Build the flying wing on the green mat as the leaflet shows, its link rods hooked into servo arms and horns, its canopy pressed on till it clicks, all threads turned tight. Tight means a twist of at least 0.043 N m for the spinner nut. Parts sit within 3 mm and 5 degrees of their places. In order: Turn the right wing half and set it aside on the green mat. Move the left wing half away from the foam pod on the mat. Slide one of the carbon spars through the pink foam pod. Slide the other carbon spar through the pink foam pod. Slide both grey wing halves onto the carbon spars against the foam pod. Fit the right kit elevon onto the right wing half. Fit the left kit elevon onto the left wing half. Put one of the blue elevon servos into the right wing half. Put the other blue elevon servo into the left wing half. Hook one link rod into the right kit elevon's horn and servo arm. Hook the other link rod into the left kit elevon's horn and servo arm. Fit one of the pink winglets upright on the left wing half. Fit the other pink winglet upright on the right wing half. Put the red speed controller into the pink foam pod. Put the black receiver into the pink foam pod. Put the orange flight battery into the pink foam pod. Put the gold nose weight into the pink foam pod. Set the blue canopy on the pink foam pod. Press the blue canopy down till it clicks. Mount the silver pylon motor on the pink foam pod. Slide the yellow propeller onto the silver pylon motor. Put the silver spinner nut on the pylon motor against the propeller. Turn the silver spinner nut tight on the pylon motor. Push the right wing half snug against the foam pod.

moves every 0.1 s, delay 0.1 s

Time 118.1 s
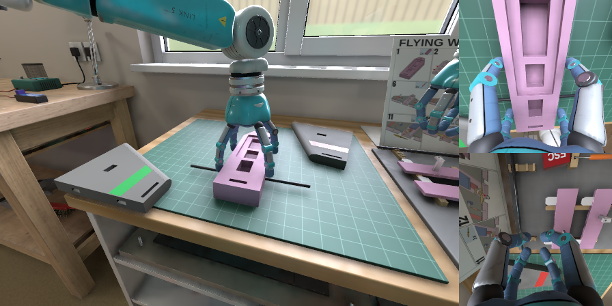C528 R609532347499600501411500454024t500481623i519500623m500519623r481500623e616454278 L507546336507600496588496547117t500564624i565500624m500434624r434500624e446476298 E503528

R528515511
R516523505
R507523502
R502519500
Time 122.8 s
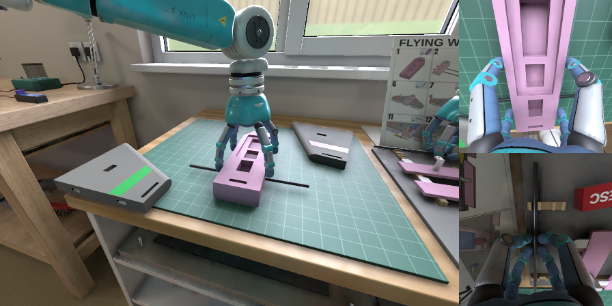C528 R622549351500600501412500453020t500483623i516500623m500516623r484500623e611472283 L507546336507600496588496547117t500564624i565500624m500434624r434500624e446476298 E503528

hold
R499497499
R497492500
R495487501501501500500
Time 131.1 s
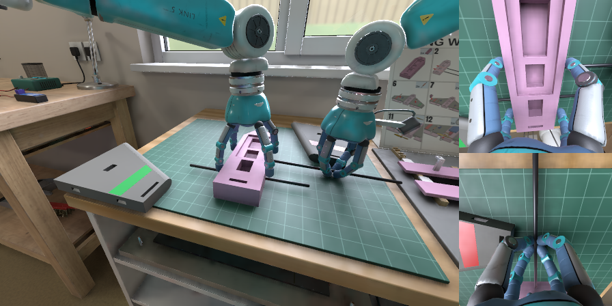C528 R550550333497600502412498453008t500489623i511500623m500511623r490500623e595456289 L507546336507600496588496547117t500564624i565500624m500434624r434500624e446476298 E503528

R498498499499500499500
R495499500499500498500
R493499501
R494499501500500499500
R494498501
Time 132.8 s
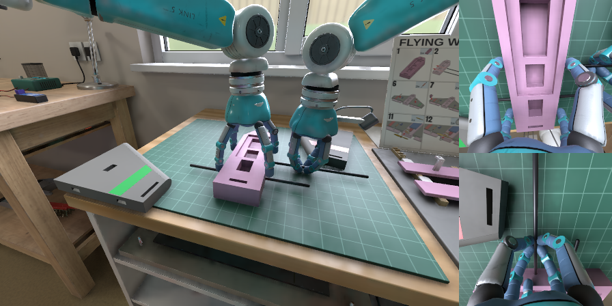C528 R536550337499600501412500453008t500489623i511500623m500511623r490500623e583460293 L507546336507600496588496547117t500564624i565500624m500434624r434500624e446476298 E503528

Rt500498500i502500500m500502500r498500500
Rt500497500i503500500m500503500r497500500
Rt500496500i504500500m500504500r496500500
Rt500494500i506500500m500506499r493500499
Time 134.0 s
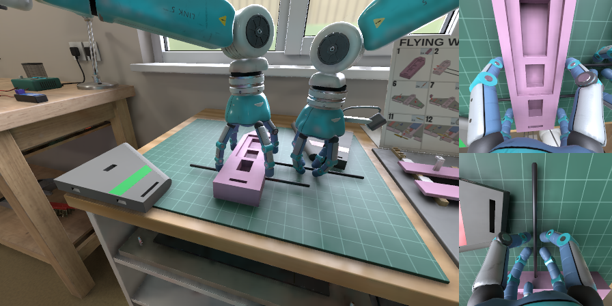C528 R541550336499600501412500453024t500481623i519500624m500519623r482500623e586459293 L507546336507600496588496547117t500564624i565500624m500434624r434500624e446476298 E503528

R541499486
R543499485
R540500485
R535500487e523492487
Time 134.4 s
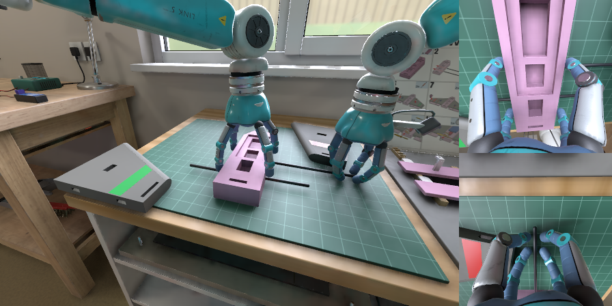C528 R559550330500600501412501453024t500481623i519500624m500519623r482500623e599455288 L507546336507600496588496547117t500564624i565500624m500434624r434500624e446476298 E503528

R527499490e516493490
R518498494e512499493
R509499496e507501496
R503499498
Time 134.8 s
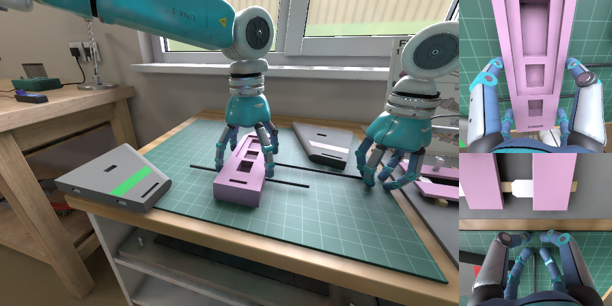C528 R570551327500600501412501453024t500481623i519500623m500519623r482500623e608453283 L507546336507600496588496547117t500564624i565500624m500434624r434500624e446476298 E503528

hold
Rt500504500i495500500m500495500r504500500
Rt500505500i494500500r505500500
Rt500505500i494500500m500494500r506500500
Rt500505500i494500500m500494500r506500500
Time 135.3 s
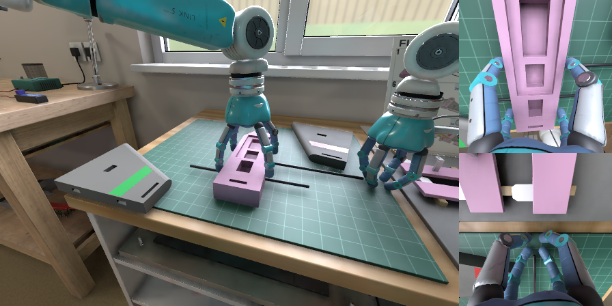C528 R570551327500600501412501453019t500484623i515500624m500516624r484500623e608453283 L507546336507600496588496547117t500564624i565500624m500434624r434500624e446476298 E503528

Rt500505500i494500499m500494499r506500499
Rt500505500i494500499m500494499r506500499
Rt500505500i494500500m500494500r506500500
Rt500505500i495500500m500495500
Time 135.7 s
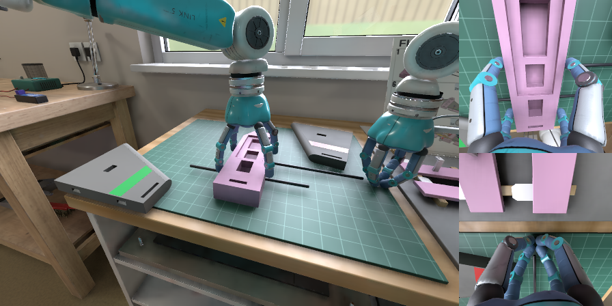C528 R570551327500600501412501453006t500490623i509500623m500510623r491500623e608453283 L507546336507600496588496547117t500564624i565500624m500434624r434500624e446476298 E503528

Rt500505500i495500500m500494500r505500500
Rt500503499i496500498m500496498r504500498
R499499500t500506497i491500496m500491496r509500496
R494500501m500491495
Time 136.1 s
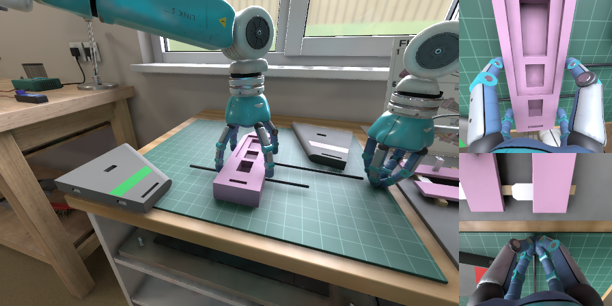C528 R570551327500600501412501453002t500492624i507500625m500508625r493500624e608453283 L507546336507600496588496547117t500564624i565500624m500434624r434500624e446476298 E503528

R488499503t500506497i491500496r509500496
R484499504
R483499505
R479499506
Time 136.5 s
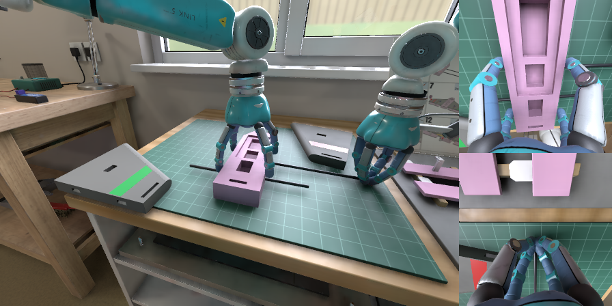C528 R565551328500600501412501453001t500493624i506500625m500507624r493500624e605454285 L507546336507600496588496547117t500564624i565500624m500434624r434500624e446476298 E503528

R475498507
R472498509
R472498509r508500496
R472497508
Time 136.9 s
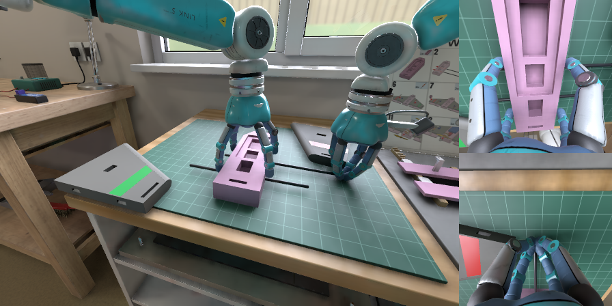C528 R554551332500600501412501453001t500493624i506500625m500507624r494500624e598455288 L507546336507600496588496547117t500564624i565500624m500434624r434500624e446476298 E503528

R473497508r507500496
R478497507t500505497i492500495m500493496
R484498504
R487498503
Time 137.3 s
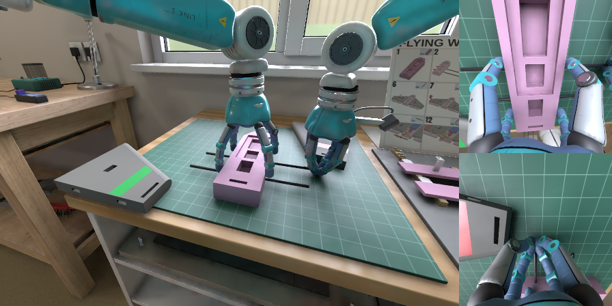C528 R543550335500600501412501453001t500492624i506500624m500507624r494500624e589458292 L507546336507600496588496547117t500564624i565500624m500434624r434500624e446476298 E503528

R489499503r506500496
R494499501i493500496
hold
Rm500494496
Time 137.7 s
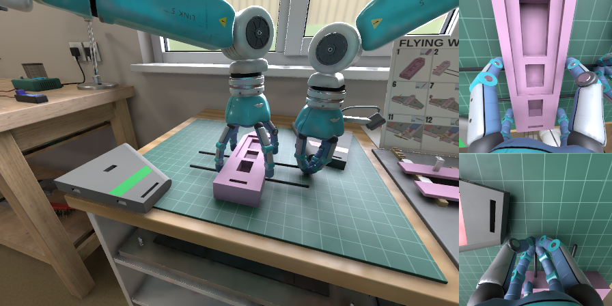C528 R540550336500600501412501453001t500492624i507500624m500507624r494500623e585459293 L507546336507600496588496547117t500564624i565500624m500434624r434500624e446476298 E503528

hold
R500498499t500504497r506500496
R502495499 L495499501
R504490498 L490498502
R503482497m500494497r506500497 L488498503
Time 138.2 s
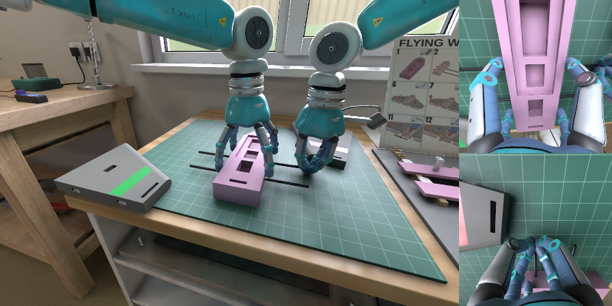C528 R540549336500600501412501453002t500492623i506500624m500508624r493500623e585458293 L507546337507600496588496547117t500564624i565500624m500434624r434500624e445476298 E503528

R503473496500499500500 L488499503
R507464490500496500500 L488499503
R513457482500492500500r506500497 L488498503
R520456473500488500500 L488498503
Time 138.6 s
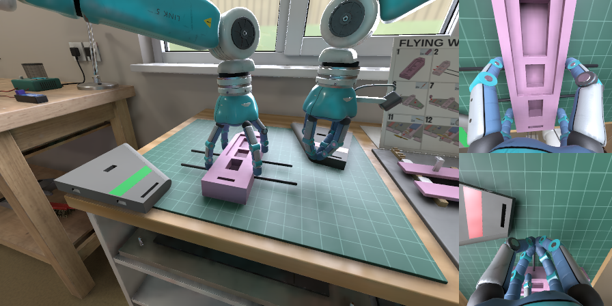C528 R542539334500600501413501451002t500492623i506500624m500508624r493500623e590451290 L502547338507600496588496547117t500564624i565500624m500434624r434500624e441476299 E503528

R526458465500485500500 L490498502
R528461462500483500500e536470468 L494497501
R528462462499483500500i494500497 L498494500t500501500i501500500m500499500r499500500
R526465465499485499500 L500484499t500503500i503500500m500497500r497500500
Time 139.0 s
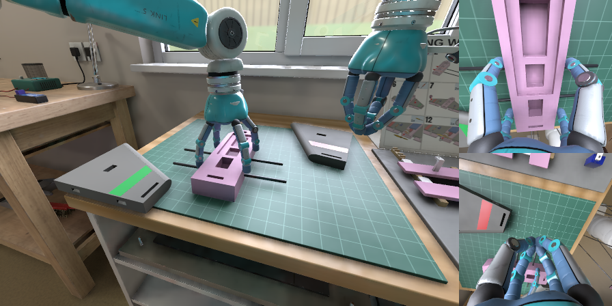C528 R553521321500600502425501434002t500492623i506500624m500508624r493500623e605437279 L497546339507600496588496547117t500564624i565500624m500434624r434500624e437476300 E503528

R523469469500486499500 L497476501t500504500i504500500m500496500r496500500
R517476476500489500500r505500497 L480477506501499501500t500506500
R511484484499493500500 L461484512502498502500i502500500m500498500r498500500
R504492493t500504498 L448490517503498501500i502500499m500498499r498500499
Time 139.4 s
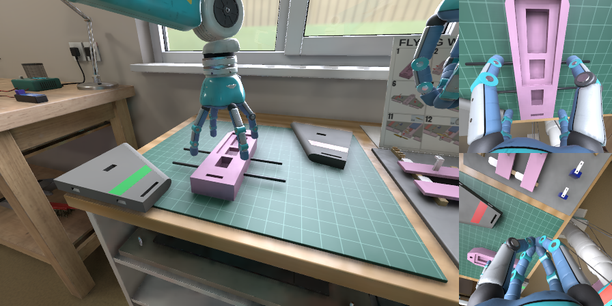C528 R563508308500600501440501420002t500492623i506500624m500508624r493500623e617430265 L494538341506600497588496547126t500569624i570500624m500430624r430500624e433471300 E503528

R501497498i494500496 L444494517503498501500
L446495516503498502500
Rm500495497 L452496514503499502500
L463497511503499501500
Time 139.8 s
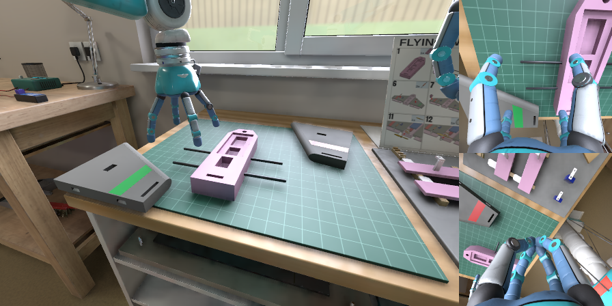C528 R564506306500600500442500418002t500492623i507500623m500508624r493500623e619430263 L471535348504600501587496550126t500572624i571500623m500429623r429500623e417468299 E503528

Ri494500497 L475498507502499501500t500500499
L488498503
hold
hold
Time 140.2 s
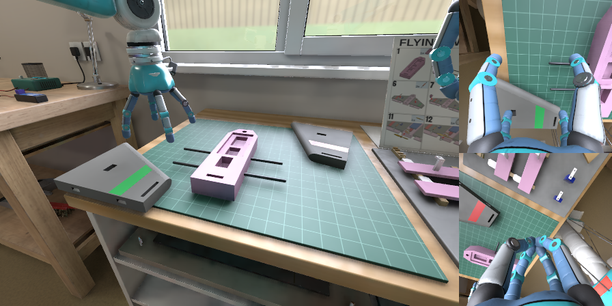C528 R564506306500600500442500418002t500492623i507500623m500508623r493500623e619430263 L459535351503600504586496551126t500572623i571500623m500428623r428500623e409467297 E503528

Rt500503498
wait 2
Ri495500497
hold
L501498499
Rt500501500i499500500m500499500r501500500
L500498499
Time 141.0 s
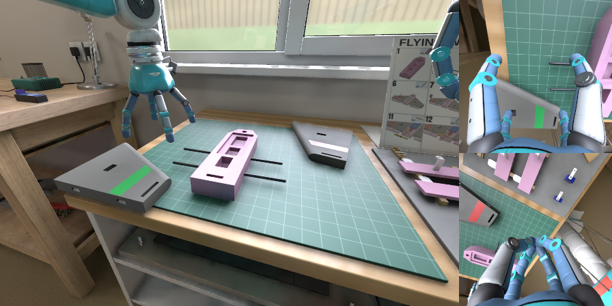C528 R564506306500600500442500418002t500492623i507500623m500508623r493500623e619430264 L459535351502600504586496551126t500572623i571500623m500428623r428500623e409467297 E503528

Rt500502500i499500500
Rt500503499 Li502500500r498500500
Rt500501498i497500497m500497497r503500497 Li508500497r492500497
Rt500502497i495500496m500496496r504500496 Lt500501500i512500494m500499500r485500492
Rr504500497 Li514500493r484500491
Li515500491r485500491
Li512500492r488500491
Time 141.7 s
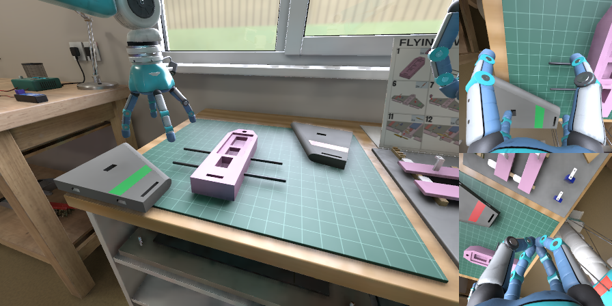C528 R564506306500600500442500418003t500492622i507500622m500508622r493500622e619430264 L459535351502600504586496551126t500573623i583500618m500427623r416500617e409467297 E503528

hold
Li504500497
Li503500497
Rt500501500i500500499m500498499r500500499 Li503500497
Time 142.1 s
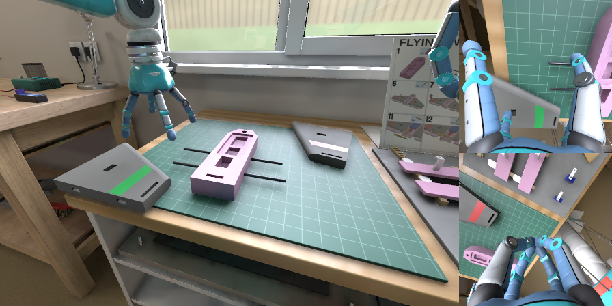C528 R564506306500600500442500418003t500492622i507500622m500508622r493500622e619430264 L459535351502600504586496551126t500573623i594500611m500427623r407500611e409467297 E503528

Rt500492503i509500503m500510504r487500505
Rt500466508i549500507m500534508r451500507
Rt500452505i578500494m500556504r423500494
Rt500448498i576500482m500553498r433500487
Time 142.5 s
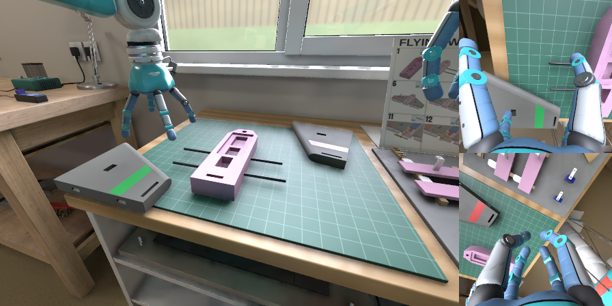C528 R564506306500600500442500418042t500471629i533500630m500527629r466500630e619430264 L459535351502600504586496551126t500573623i596500608m500427623r407500611e409467297 E503528

Ri545500481m500535494r459500483
Rt500482495i519500487m500518494r481500488
Rt500492497i506500495
Ri506500495r493500495
